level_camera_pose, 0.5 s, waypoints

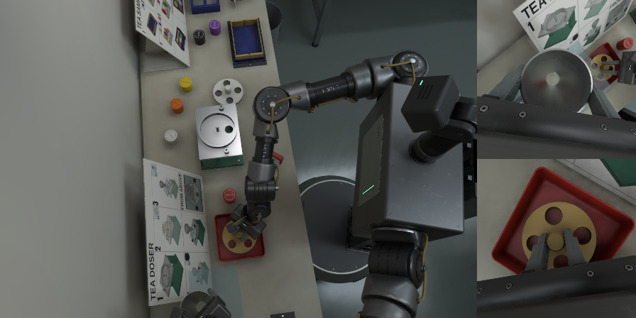R -17 1275 162, -29 89 -34, -77 0 64, 25. L -118 1002 -54, -32 90 31, 70 0 72, 89. Camera 2114, -1 95 33, 100 2 0
R496819291471589466423500564025 L470751236468590531570500572089

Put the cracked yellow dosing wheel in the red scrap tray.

R496818290471589466423499564045 L470750236469590531570500572074
